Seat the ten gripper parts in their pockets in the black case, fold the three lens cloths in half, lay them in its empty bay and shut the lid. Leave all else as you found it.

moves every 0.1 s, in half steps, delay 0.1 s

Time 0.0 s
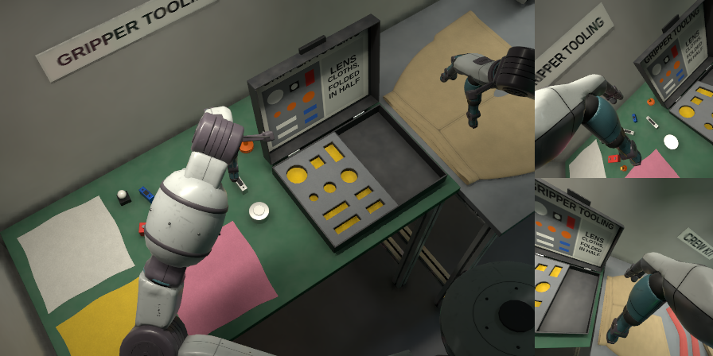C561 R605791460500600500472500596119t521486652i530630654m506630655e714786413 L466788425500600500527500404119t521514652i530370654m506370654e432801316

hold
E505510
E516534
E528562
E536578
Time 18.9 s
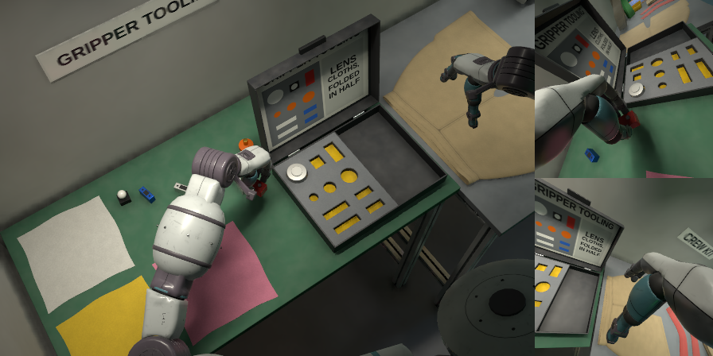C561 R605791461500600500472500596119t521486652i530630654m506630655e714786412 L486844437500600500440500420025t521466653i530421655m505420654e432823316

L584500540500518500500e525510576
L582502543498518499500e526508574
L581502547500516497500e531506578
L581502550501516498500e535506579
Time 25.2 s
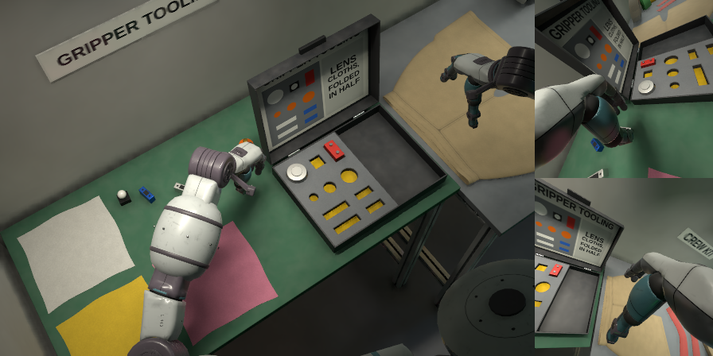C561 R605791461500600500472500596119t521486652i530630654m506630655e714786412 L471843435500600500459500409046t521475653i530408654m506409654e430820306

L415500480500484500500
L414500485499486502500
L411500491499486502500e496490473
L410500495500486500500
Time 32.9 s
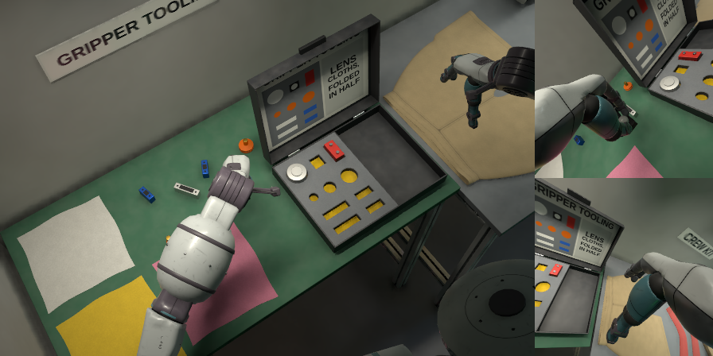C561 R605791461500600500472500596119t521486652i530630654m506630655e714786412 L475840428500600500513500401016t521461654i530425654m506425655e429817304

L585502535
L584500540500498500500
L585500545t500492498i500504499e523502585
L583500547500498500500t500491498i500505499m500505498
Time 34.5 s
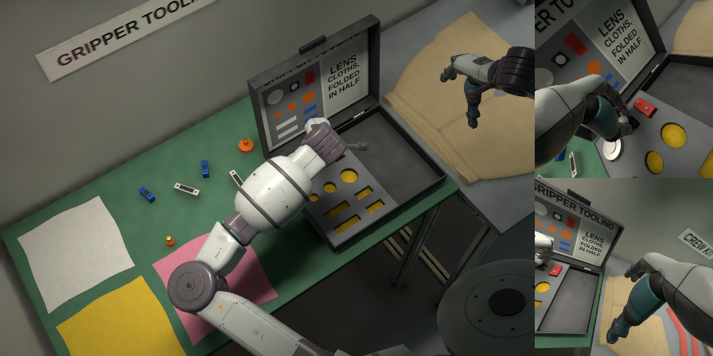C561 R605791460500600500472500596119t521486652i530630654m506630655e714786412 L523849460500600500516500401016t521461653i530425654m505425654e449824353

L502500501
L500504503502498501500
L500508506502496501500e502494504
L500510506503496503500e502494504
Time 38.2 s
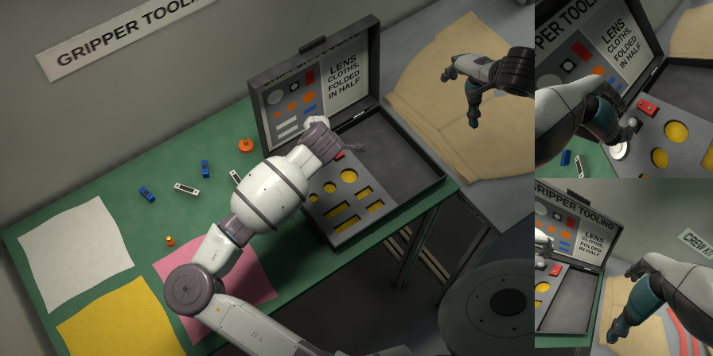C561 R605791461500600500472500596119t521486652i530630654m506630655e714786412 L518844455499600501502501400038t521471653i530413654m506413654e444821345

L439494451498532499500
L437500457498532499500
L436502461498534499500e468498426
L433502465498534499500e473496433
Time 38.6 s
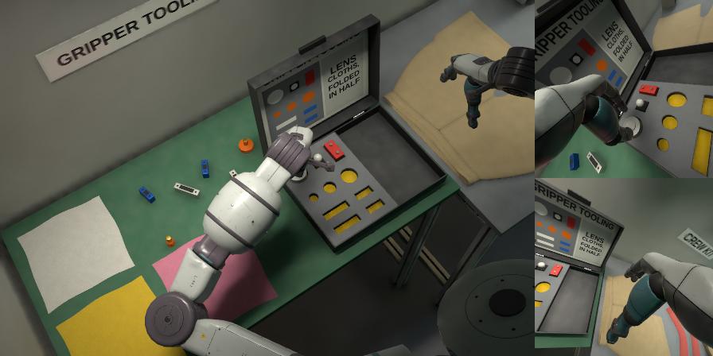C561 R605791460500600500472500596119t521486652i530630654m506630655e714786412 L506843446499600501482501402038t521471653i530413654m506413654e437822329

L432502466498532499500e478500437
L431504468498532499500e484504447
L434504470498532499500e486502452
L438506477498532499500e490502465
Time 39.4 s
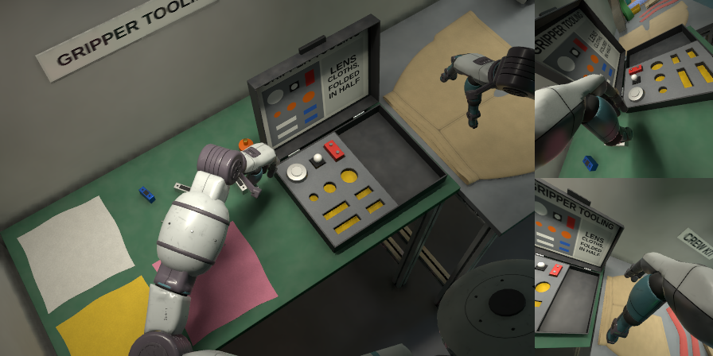C561 R605791460500600500472500596119t521486652i530630654m506630655e714786412 L480845437500600501439501421038t521471653i530413654m506413654e432823315

L447518539499532502500
L449526538499532502500
L458534535500530500500
L471538525500522500500e513506534
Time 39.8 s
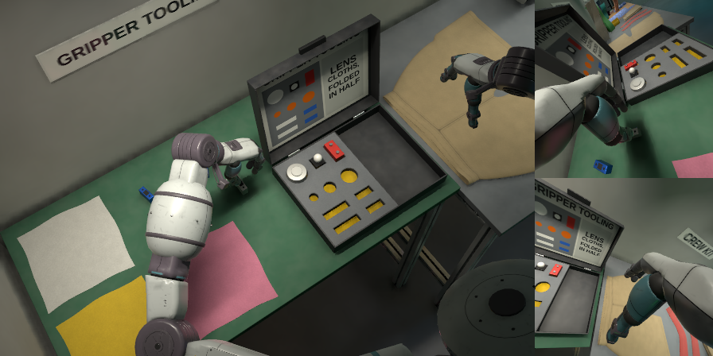C561 R605791461500600500472500596119t521486652i530630654m506630655e714786413 L469849444500600500422500437038t521471653i530413654m506413654e436826325

L483538517499514502500e509504523
L494522508e505504512
L497510503
hold
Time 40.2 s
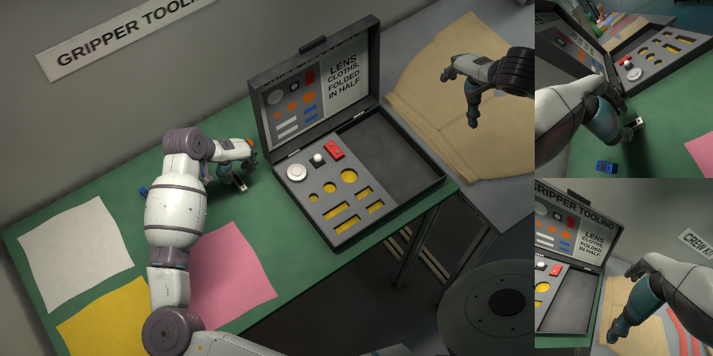C561 R605791461500600500472500596119t521486652i530630654m506630655e714786412 L466855447500600500417500445038t521471653i530413654m506413654e437827328

hold
L500512500
L499524502
L499538502
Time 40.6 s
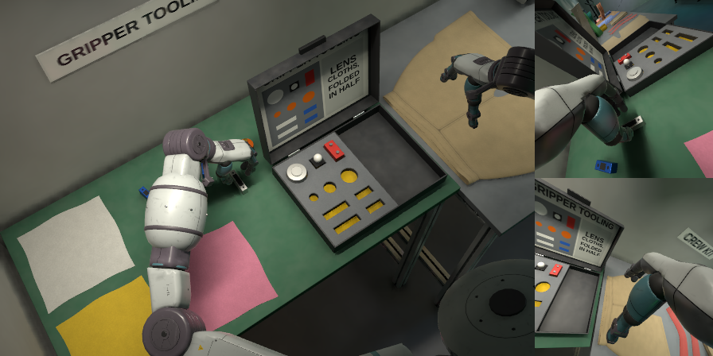C561 R605791461500600500472500596119t521486652i530630654m506630655e714786412 L466858448500600500417500444038t521471653i530413654m506413654e437828328

L499542502
L499538502
L499526502
L499514502
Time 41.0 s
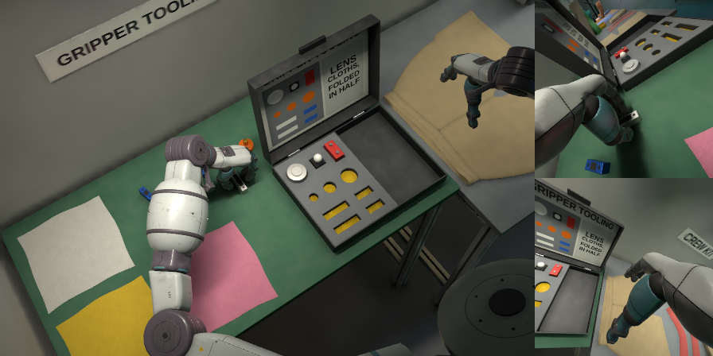C561 R605791461500600500472500596119t521486652i530630654m506630655e714786412 L466866448500600500417500444038t521471653i530413654m506413654e437832328

hold
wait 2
Lt501495500i500503500m500503500
Lt501494500i500504500m500505500
Lt500494500i500504500
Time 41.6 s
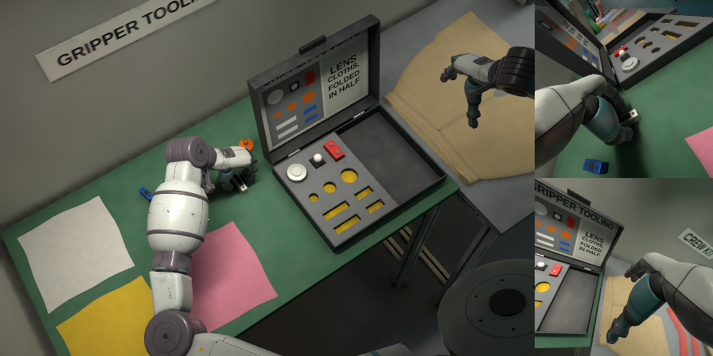C561 R605791461500600500472500596119t521486652i530630654m506630655e714786412 L465866448500600500417500444032t521467653i529415654m506416654e437832328

Lt500495500i500504500m500505500
Lt500496500i500504500m500505500
Lt500496500i500504500m500505500
Lt500495500i500505500m500505500
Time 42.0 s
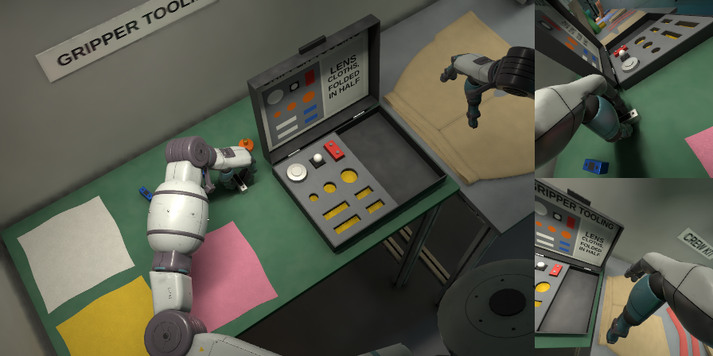C561 R605791461500600500472500596119t521486652i530630654m506630655e714786412 L465866448500600500417500444021t522462653i529420654m506422654e437832327

Lt500495500i500505500m500505500
Lt500495500i500505500m499500500
Lt500500499i500505500m500499500
Lt500495498i500502499m500502499
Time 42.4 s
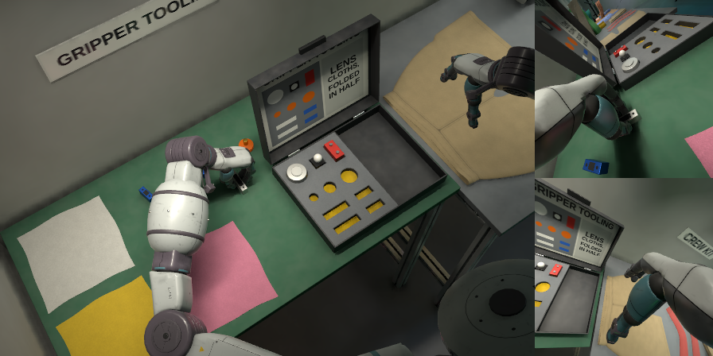C561 R605791460500600500472500596119t521486652i530630654m506630655e714786412 L466866448500600500417500444016t522460654i529425655m506423655e437832328

Lt501491497i500504498m500505498
Lt501486496i500506497m500505498
hold
Lt501488497
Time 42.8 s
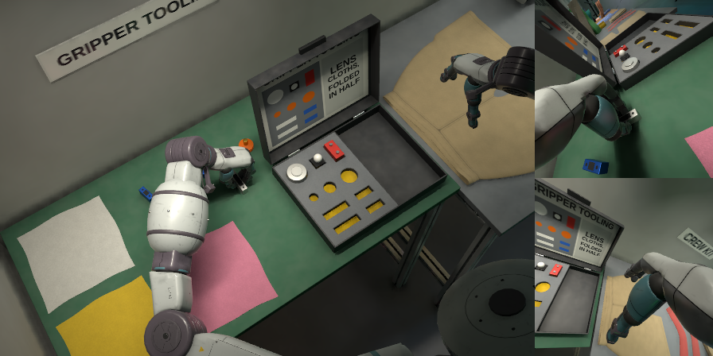C561 R605791461500600500472500596119t521486652i530630654m506630655e714786412 L465866448500600500417500444013t522458653i530424654m506424654e437832327

Li500507498
hold
hold
L500474500
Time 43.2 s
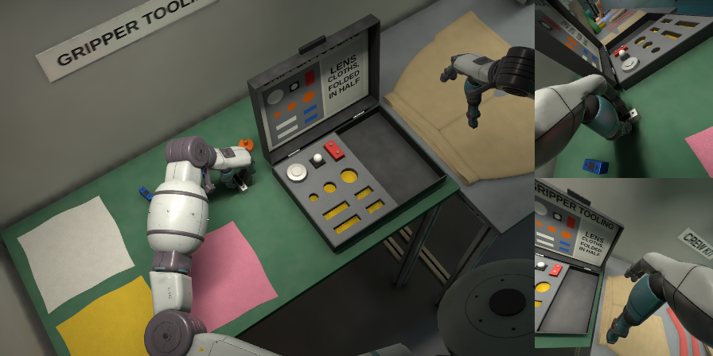C561 R605791461500600500472500596119t521486652i530630654m506630655e714786412 L465866448500600500417500444013t522458653i530424654m506424654e437832327

L501448498
L505436497500494500500e495474496
L509444492500486500500e490470487
L518452479500476500500e484478466
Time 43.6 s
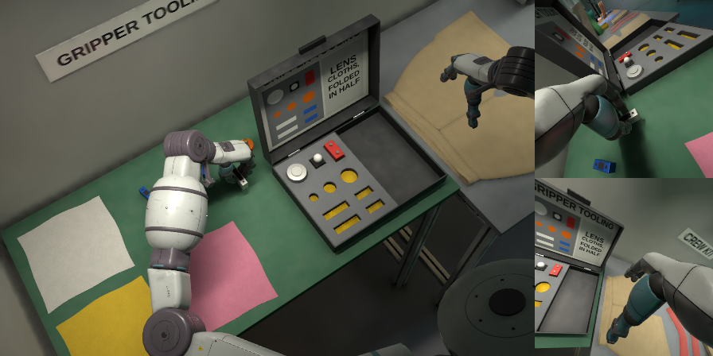C561 R605791461500600500472500596119t521486652i530630654m506630655e714786412 L466855447500600500420500441013t522458653i530424654m506424654e436827327

L530464465500470500500e482486450
L540474458500466500500e481488442
L545478456501466498500e482486443
L546484461501468498500e484488445
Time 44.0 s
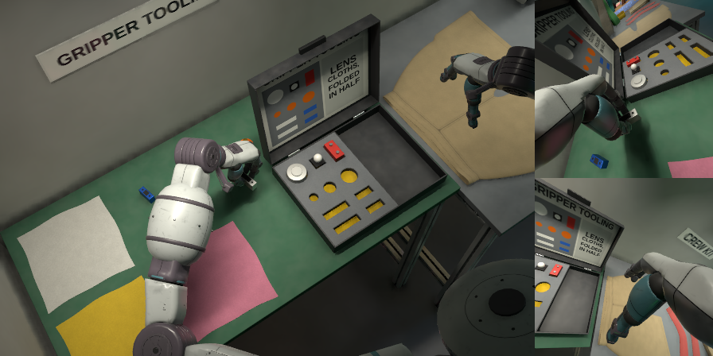C561 R605791460500600500472500596119t521486652i530630654m506630655e714786412 L474848439499600500436499424013t522458653i530424654m506424654e432824316

L546490468501468498500
L546494473500466500500
L548496477500466500500
L551494480501468498500
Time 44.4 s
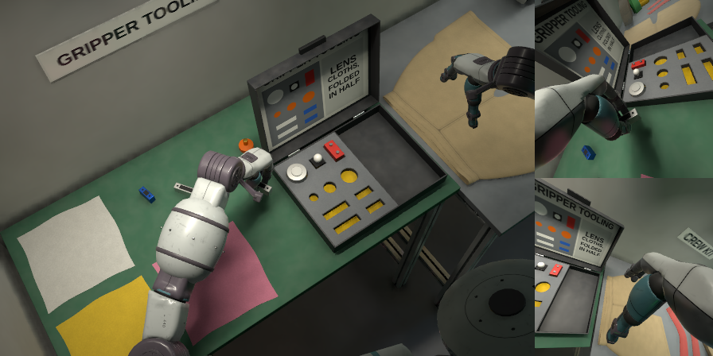C561 R605791461500600500472500596119t521486652i530630654m506630655e714786412 L484847433499600500456500410013t522458653i530424654m506424654e431822309

L551494480501468498500
L552494481500468500500
L557496482500468500500
L557496485500468500500
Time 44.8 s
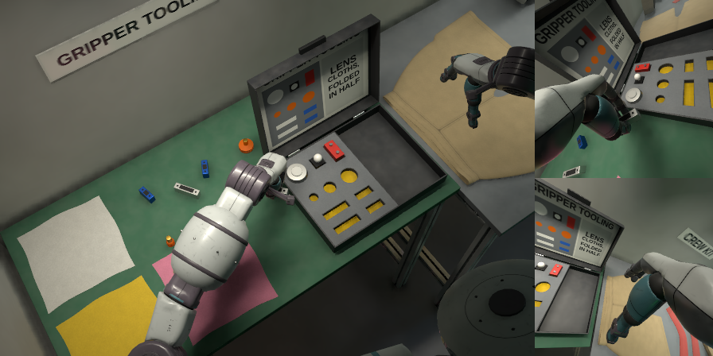C561 R605791460500600500472500596119t521486652i530630654m506630655e714786412 L496846429500600500481500402013t522458653i530424654m506424654e431821310

L557498485500466500500e507492529
L558498487500466500500e507492535
L560498488500468500500e513494547
L558498487499468502500
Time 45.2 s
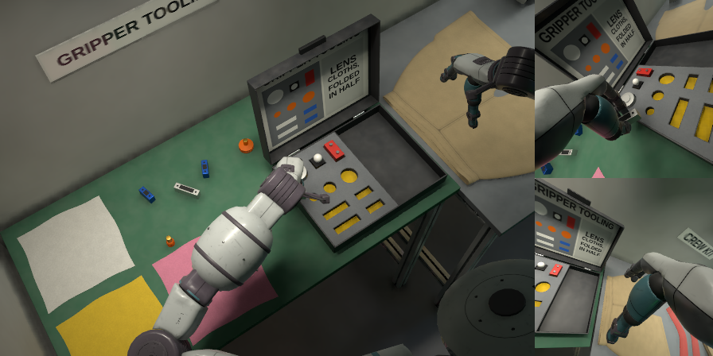C561 R605791460500600500472500596119t521486652i530630654m506630655e714786413 L507845427500600501502501400013t522458653i530424654m506424654e432820316

L557500488499468502500
L557500491500466500500
L559500492500466500500
L562504492499468502500
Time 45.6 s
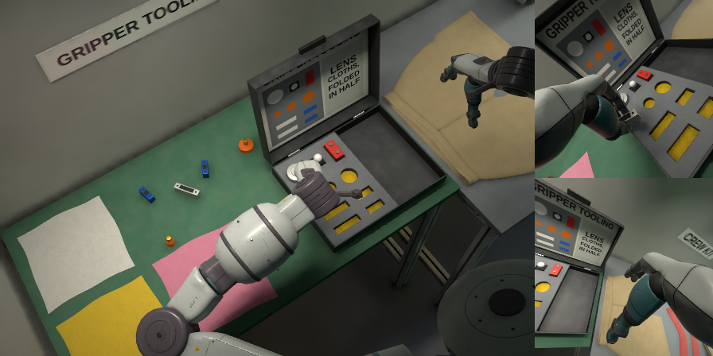C561 R605791460500600500472500596119t521486652i530630654m506630655e714786413 L520845424501600501529501404013t522458653i530424654m506424654e437821330

L560508493499468502500e538494582
L559510492499468502500e539494580
L553512490499468502500e537486573
L542524491499476502500e529476553
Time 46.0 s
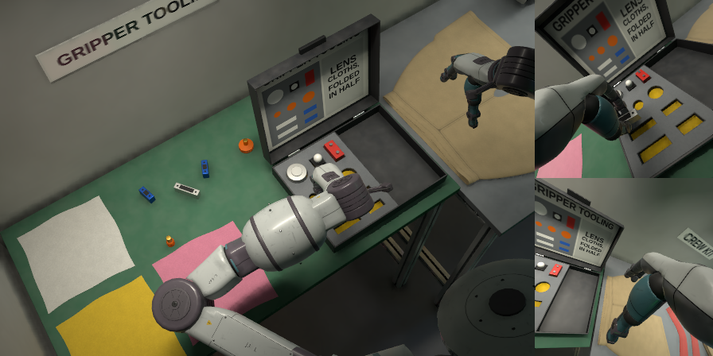C561 R605791461500600500472500596119t521486652i530630654m506630655e714786413 L532848422500600501550500414013t522458653i530424654m506424654e444819345

L526530493499484502500e517470530
L512522495500492500500e508482512
hold
hold
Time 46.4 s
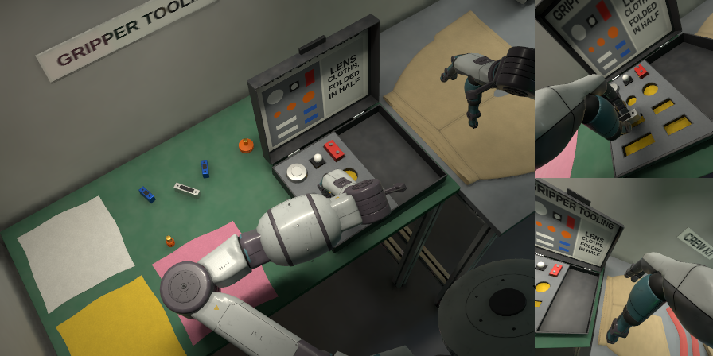C561 R605791461500600500472500596119t521486652i530630654m506630655e714786412 L535852422500600501555501416013t522458653i530424654m506424654e446816349

hold
hold
L500504500499500502500
L499508502e502494501
L499512502500500503500t500489497e502490501
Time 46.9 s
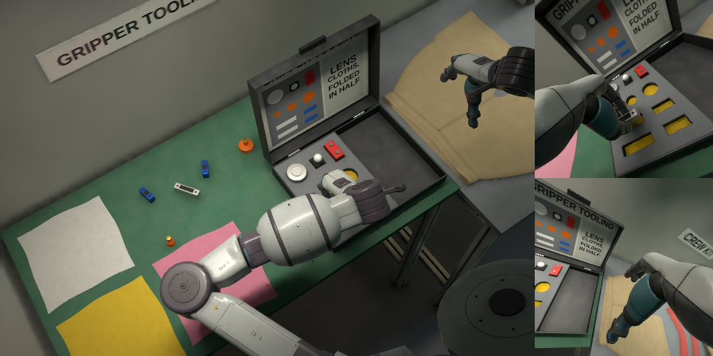C561 R605791461500600500472500596119t521486652i530630654m506630655e714786412 L535853422499600500555500416013t522458653i530424654m506424654e446815349

L497512500e498496499
L499510502e498498499
L499510502e501490498
L500510500e500484497
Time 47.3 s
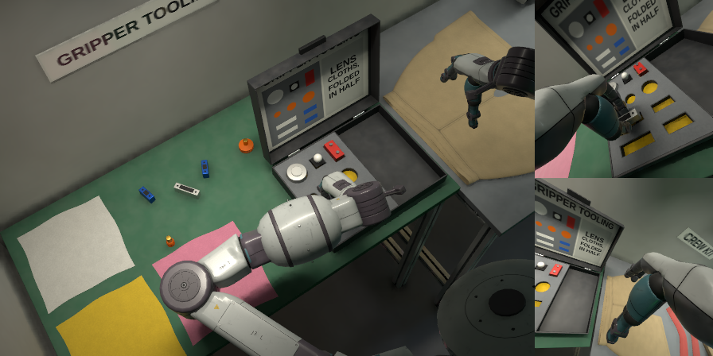C561 R605791461500600500472500596119t521486652i530630654m506630655e714786412 L534855422498600500555501416013t522458653i530424654m506424654e446814349

L500512500
L500512500
hold
hold
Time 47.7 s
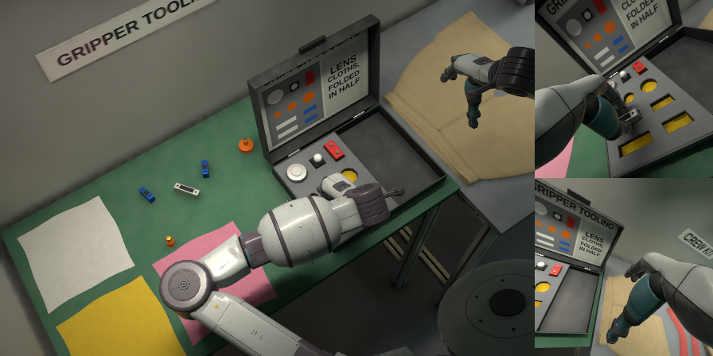C561 R605791461500600500472500596119t521486652i530630654m506630655e714786412 L534857422498600500555501416013t522458653i530424654m506424654e446814349

hold
Lt500491498i500506499
Lt500497499i500502499m500501499
Lt500501500i500499500m500499500
hold
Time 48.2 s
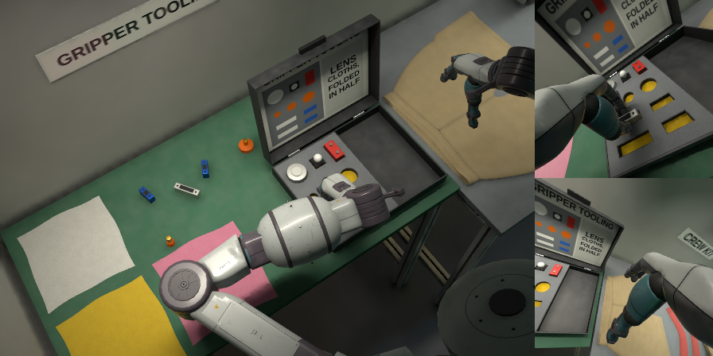C561 R605791461500600500472500596119t521486652i530630654m506630655e714786412 L534857422498600500555501416015t522459653i530424654m506424654e446814349

L500500500i500499500m500499500
Lt500501500i500499500m500499500
Lt500502500i500497500m500497500
Lt500507500i500494500m500494500
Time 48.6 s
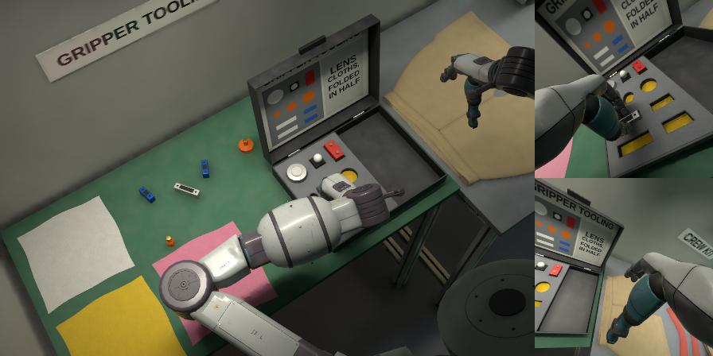C561 R605791460500600500472500596119t521486652i530630654m506630655e714786412 L534857422498600500555501416017t522460653i530422654m506422654e446814349

Lt500509500i500492500m500493500
Li500495500
hold
hold
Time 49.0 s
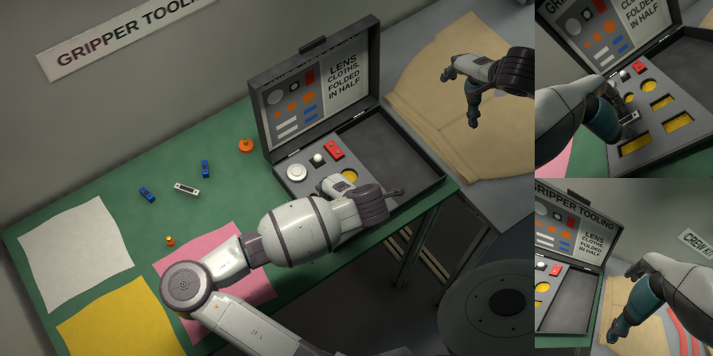C561 R605791461500600500472500596119t521486652i530630654m506630655e714786412 L534857422498600500555501416033t521469653i530415654m506415654e446814349

hold
hold
L500474500t500502500i500498500m500498500
L498452499499502502500
L490448499500512500500
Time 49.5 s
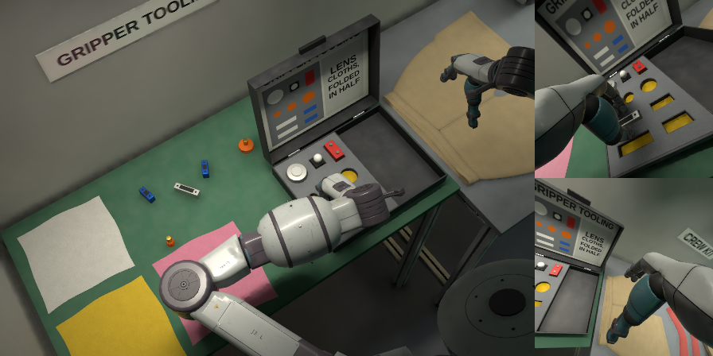C561 R605791461500600500472500596119t521486652i530630654m506630655e714786412 L534854422498600500555501416035t521470653i530414654m506414654e446812349

L480462499500522500500e475480458
L459474499500530497500e463486429
L442482501500534497500
L431488502500534497500
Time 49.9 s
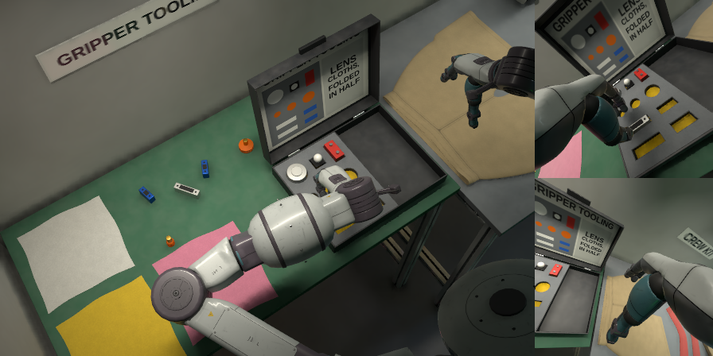C561 R605791461500600500472500596119t521486652i530630654m506630655e714786412 L528847422498600500540501408037t521471653i530413654m506413654e439809336

L429492503500534497500
L432494506500534497500
L432498506500534497500
L431498507501534498500
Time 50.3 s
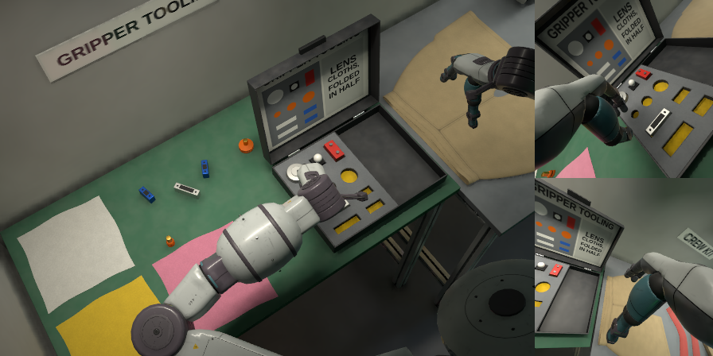C561 R605791460500600500472500596119t521486652i530630654m506630655e714786412 L514845423499600500516500401037t521471653i530413654m506413654e433811319

L428498510501534498500e484500432
L427498512500534497500
L426498513500534497500
L425500515500534500500
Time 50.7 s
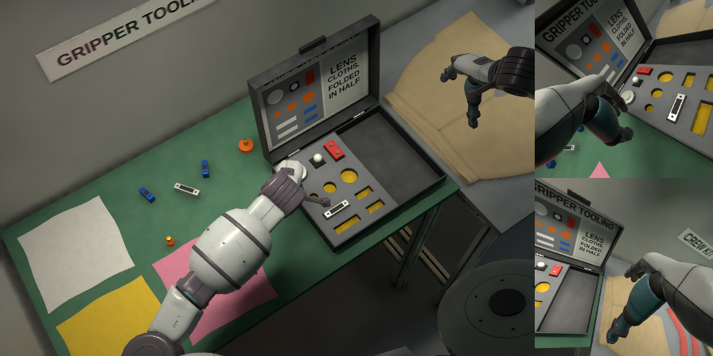C561 R605791460500600500472500596119t521486652i530630654m506630655e714786412 L500844425500600500491500400037t521471653i530413654m506413654e430812306

L423500516500534500500
L426498519501534498500
L428498518501532498500
L431500520500532500500
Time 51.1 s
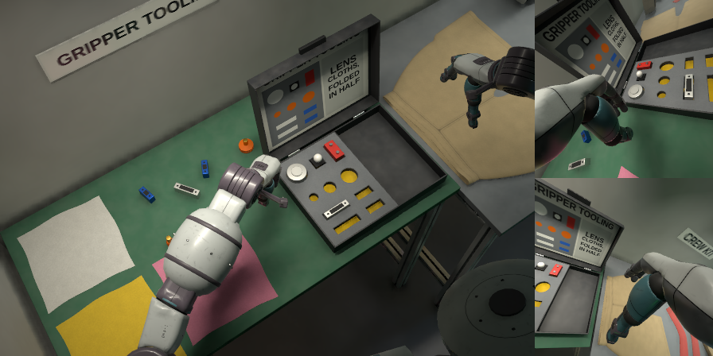C561 R605791461500600500472500596119t521486652i530630654m506630655e714786412 L484844429500600500467500406037t521471653i530413654m506413654e429814302

L434498523500534500500
L440500525500534500500e503500524
L444500526500534500500
L450500528499534502500
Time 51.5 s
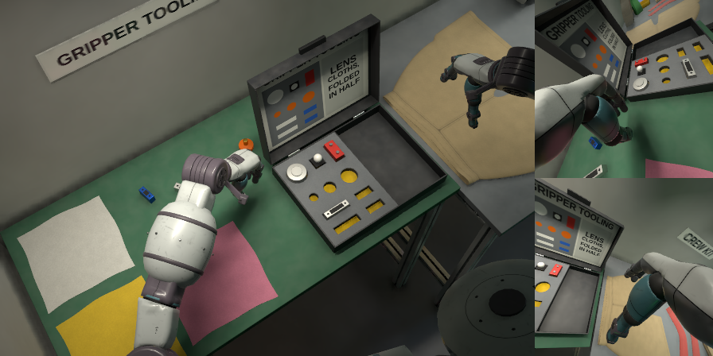C561 R605791461500600500472500596119t521486652i530630654m506630655e714786413 L471844433500600500445501416037t521471653i530413654m506413654e430814306

L452500532499534502500
L452504535499534502500
L452504538500534500500
L454504539500532500500
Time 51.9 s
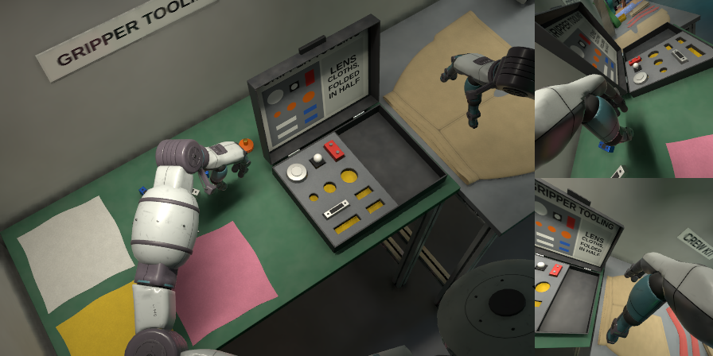C561 R605791460500600500472500596119t521486652i530630654m506630655e714786413 L460844440500600500426500433037t521471653i530413654m506413654e433816318

L455506541500532503500e523494572
L457508542500534503500
L460508542499534502500
L461512540499534502500
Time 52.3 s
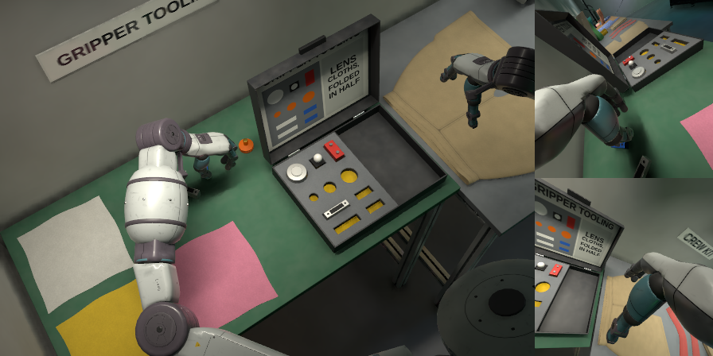C561 R605791460500600500472500596119t521486652i530630654m506630655e714786412 L450846449501600501410501456037t521471653i530413654m506413654e438816334

L464514540499532504500
L466518537499532504500
L470524532499530504500
L478536523499524504500
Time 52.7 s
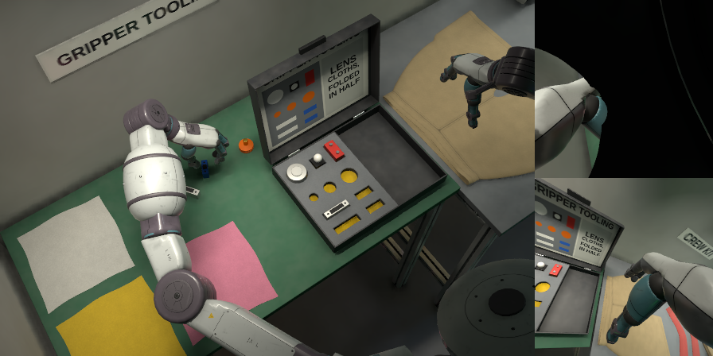C561 R605791461500600500472500596119t521486652i530630654m506630655e714786412 L443850457501600501403501478037t521471653i530413654m506413654e448815352

L487542515499516504500
L494528508
L496510502499502502500
hold
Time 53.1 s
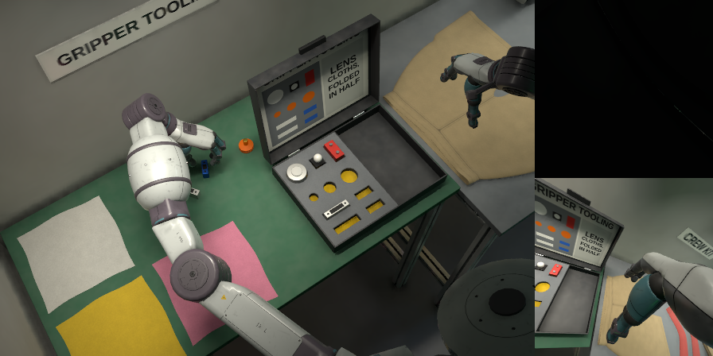C561 R605791461500600500472500596119t521486652i530630654m506630655e714786412 L441856459500600500401500485037t521471653i530413654m506413654e452815358

hold
L502510501
L502522501
L499534502e498508496
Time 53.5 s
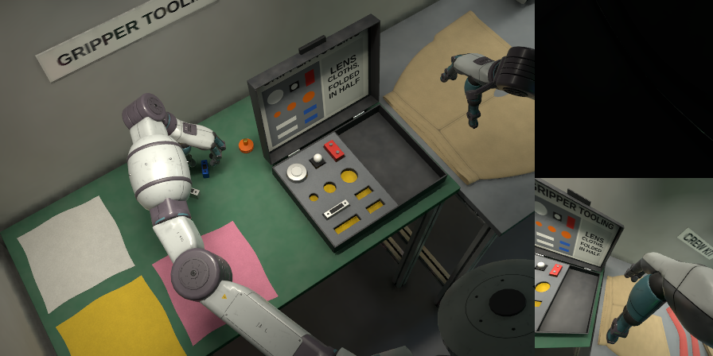C561 R605791460500600500472500596119t521486652i530630654m506630655e714786412 L441857459500600500401500485037t521471653i530413654m506413654e452817358

L499538502
L502532501
L502524501
hold
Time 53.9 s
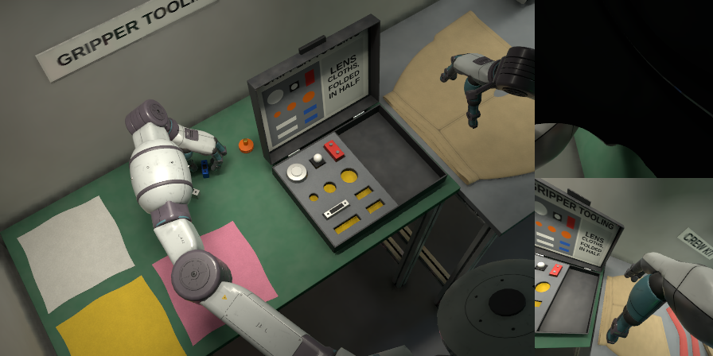C561 R605791461500600500472500596119t521486652i530630654m506630655e714786412 L441864459500600500401500485037t521471653i530413654m506413654e452819357

L500504500
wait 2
Lt500496500i500503500m500503500
Lt500494500i500504500m500505500
Li500504500
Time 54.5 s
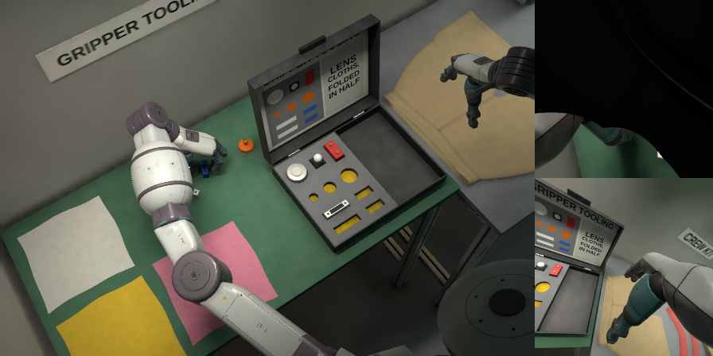C561 R605791461500600500472500596119t521486652i530630654m506630655e714786412 L441865459500600500401500485034t521469653i530415654m506414654e452819357

Lt500495500i500504500m500505500
Lt500496500i500504500m500505500
Lt500496500i500504500m500505500
Lt500496500i500504500m500505500
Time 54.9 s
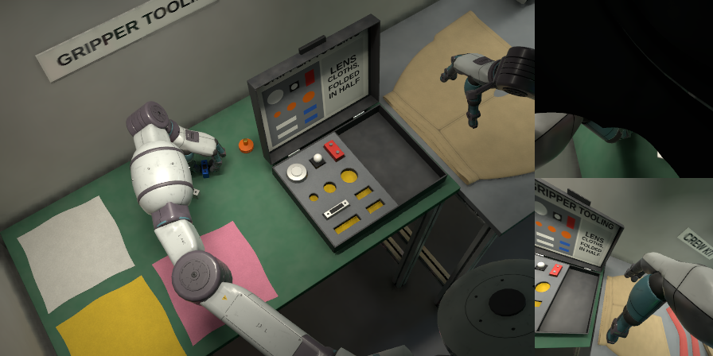C561 R605791461500600500472500596119t521486652i530630654m506630655e714786412 L441865459500600500401500485021t522462653i530420654m506422654e452819357

Lt500496500i500504500m500505500
Lt500496500i500504500m500505500
Lt500501500i500505500m500500499
Lt500499499i500501500m500501499
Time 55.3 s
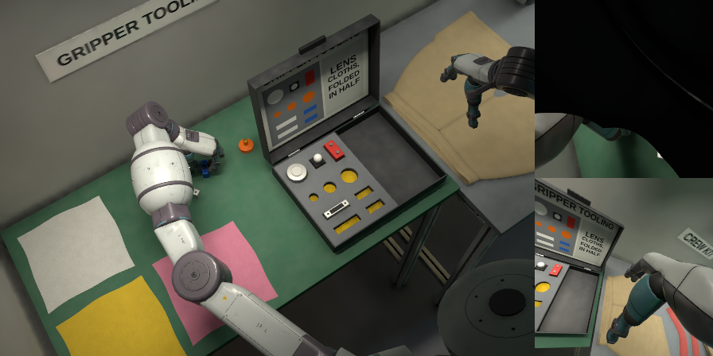C561 R605791461500600500472500596119t521486652i530630654m506630655e714786412 L441865459500600500401500485015t522460654i530424655m506425655e452819357

Lt500494498i500502499m500502499
Lt501488497i500504498m500504499
Lt501486497i500506498m500505499
Lt501488497
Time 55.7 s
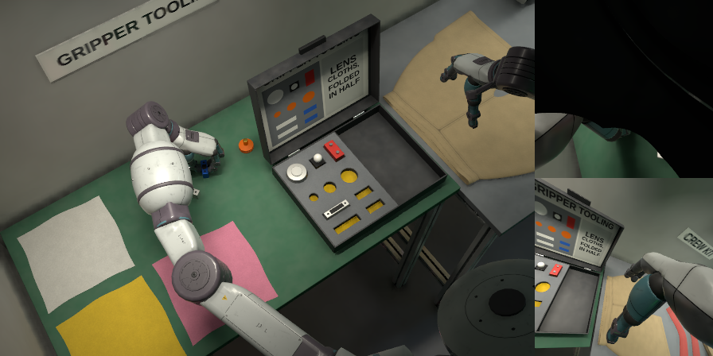C561 R605791461500600500472500596119t521486652i530630654m506630655e714786412 L441865459500600500401500485014t522459653i530425654m505425654e452819357

Li500507498
Lm501505498
hold
hold
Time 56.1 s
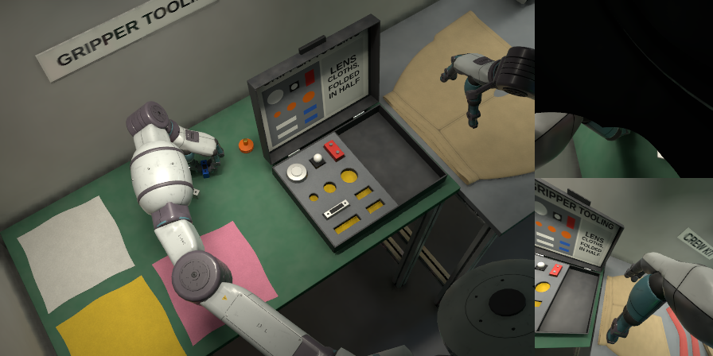C561 R605791461500600500472500596119t521486652i530630654m506630655e714786412 L441865459500600500401500485013t522459653i530425654m506425655e452819357

L500476500
L500450500500498500500
L505436497500492500500
L509440489500486500500
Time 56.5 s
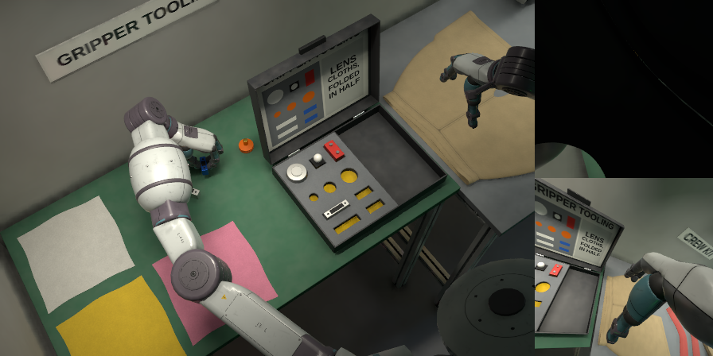C561 R605791461500600500472500596119t521486652i530630654m506630655e714786412 L442855459500600500402500481013t522459653i530425654m506425655e451816357

L517450477500476500500e459490440
L527462465500470500500e447498414
L535476459501468498500e447508405
L539484457501468498500e453508410
